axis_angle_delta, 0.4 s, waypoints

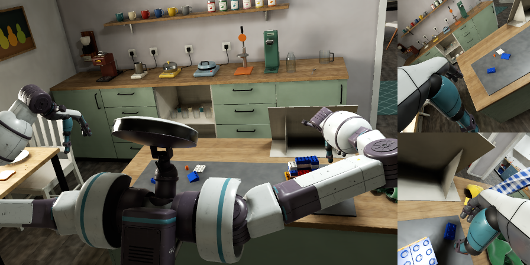R 807 -529 102, 0 -2 -100, 78 -62 1, 58, tips 21 19 153, 34 97 154, 9 97 154. L 361 459 395, 0 0 -100, -100 1 0, 119, tips 21 14 152, 30 -130 154, 6 -130 154. Base. Camera -707 -433 962, 85 31 -42, 28 -95 -13

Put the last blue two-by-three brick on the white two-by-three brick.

right position: 0.1 -0.3 -2.4; rotation: 0.06 -0.04 1.00 12.9; gripper: 5.8; thumb: 0.0 0.0 0.0; index: 0.0 0.0 0.0; middle: 0.0 0.0 0.0
left position: 0.0 0.0 0.0; rotation: 0.33 0.64 -0.69 0.1; index: 0.0 0.0 0.0; middle: 0.0 0.0 0.0
base: 0.0 0.0 0.0
